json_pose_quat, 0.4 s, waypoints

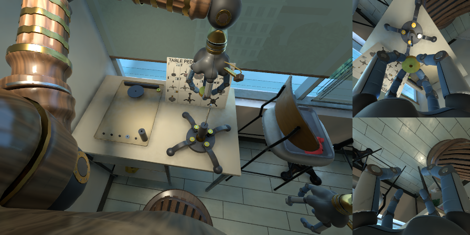R 304 -500 933, 0 0 -100, 0 100 0, 80, tips 0 -50 179, 50 0 179, 0 50 179, -50 0 179. L 542 41 1254, 1 0 -100, -98 -19 -1, 47, tips 0 33 179, 34 1 178, 1 -33 178, -32 0 178. Base. Camera 102 19 1703, 52 17 -84, 31 -95 0
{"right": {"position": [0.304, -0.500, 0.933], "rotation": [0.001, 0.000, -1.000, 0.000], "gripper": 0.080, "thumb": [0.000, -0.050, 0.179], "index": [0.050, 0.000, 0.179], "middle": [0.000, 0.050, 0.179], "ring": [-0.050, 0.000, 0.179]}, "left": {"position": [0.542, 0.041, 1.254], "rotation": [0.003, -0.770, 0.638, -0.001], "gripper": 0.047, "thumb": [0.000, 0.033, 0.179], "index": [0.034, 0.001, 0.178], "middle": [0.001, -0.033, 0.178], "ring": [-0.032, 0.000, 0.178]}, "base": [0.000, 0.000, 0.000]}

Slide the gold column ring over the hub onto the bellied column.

{"right": {"gripper": 0.079}, "left": {"position": [0.528, 0.022, 1.250], "rotation": [0.002, -0.768, 0.640, 0.000], "gripper": 0.032, "thumb": [0.000, 0.023, 0.175], "index": [0.020, 0.002, 0.173], "middle": [0.001, -0.023, 0.174], "ring": [-0.023, 0.002, 0.174]}}
